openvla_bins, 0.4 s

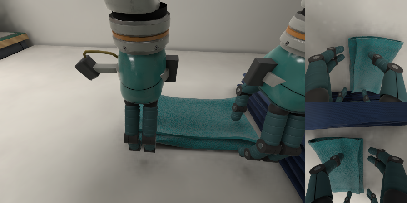R 163 52 244, -1 72 69, -10 69 -72, 58, tips 0 -38 146, 12 37 147, -12 37 147. L -10 42 254, 1 72 69, 9 -69 72, 58, tips 0 38 145, 12 -37 146, -12 -37 147. Base. Head 6 40. Camera 1039, 0 -76 -64

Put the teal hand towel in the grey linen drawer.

128 129 135 137 128 128 123 128 128 128 128 128 128 128 128 128 129 129 135 137 127 126 121 128 128 128 128 128 128 128 128 128 128 128 128 128 128
